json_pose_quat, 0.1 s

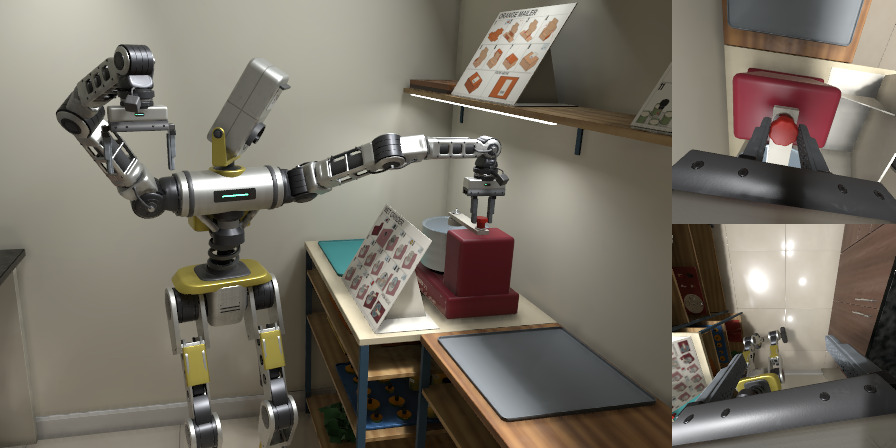R 402 -280 518, 0 0 -100, 0 -100 0, 110. L 336 671 291, 1 0 -100, -32 -95 0, 36. Base. Camera 1676 -452 749, -87 42 -27, 43 90 2
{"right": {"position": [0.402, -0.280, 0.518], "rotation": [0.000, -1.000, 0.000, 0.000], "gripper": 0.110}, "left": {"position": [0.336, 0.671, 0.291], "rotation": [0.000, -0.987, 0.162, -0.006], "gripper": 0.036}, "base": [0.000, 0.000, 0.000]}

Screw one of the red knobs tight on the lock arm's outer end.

{"left": {"rotation": [0.000, -0.986, 0.166, -0.006], "gripper": 0.050}}
